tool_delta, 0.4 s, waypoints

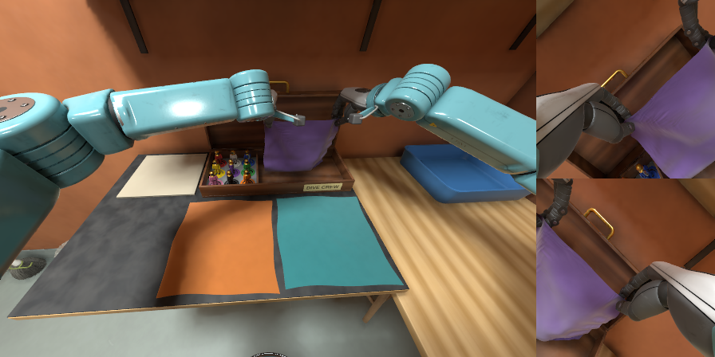R 203 234 497, -8 90 43, -18 -43 88, 0, tips 16 43 123, 22 55 125, 4 53 124. L 4 235 485, 4 90 43, -7 43 -90, 0, tips 15 -44 122, 21 -55 124, 4 -55 124. Base. Head -3 43. Camera 427, 0 68 73, 100 0 0

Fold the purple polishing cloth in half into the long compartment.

R503465512508501500500t501510496i498490496m500500499 L504535513492500500500t501492497i499507497m500501499 B500500500 E500499
